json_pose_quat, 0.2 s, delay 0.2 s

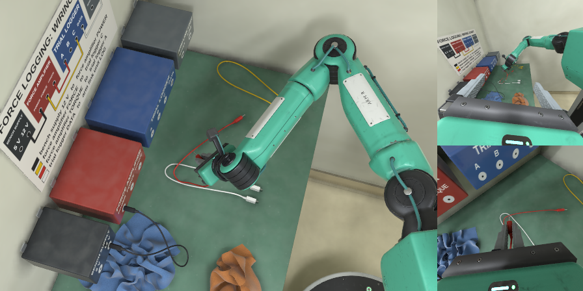R 503 -501 1020, 39 -52 -76, -80 -60 0, 11. L 526 72 1347, -21 -95 -24, -90 28 -33, 110. Camera 523 45 2266, -5 -42 -90, -99 12 0
{"right": {"position": [0.503, -0.501, 1.020], "rotation": [0.153, 0.839, -0.421, 0.309], "gripper": 0.011}, "left": {"position": [0.526, 0.072, 1.347], "rotation": [0.407, 0.380, -0.688, 0.465], "gripper": 0.110}}

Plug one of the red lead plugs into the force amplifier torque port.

{"right": {"position": [0.572, -0.471, 1.042], "rotation": [0.073, 0.915, -0.205, 0.339], "gripper": 0.000}, "left": {"position": [0.526, 0.072, 1.346]}}
